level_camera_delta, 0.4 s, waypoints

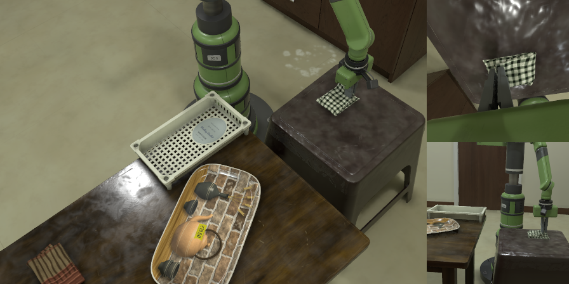R 313 1151 962, 2 100 1, -75 2 -66, 4. Camera 1648, -7 81 58, 100 9 0

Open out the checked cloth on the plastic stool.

R443463450500500502503
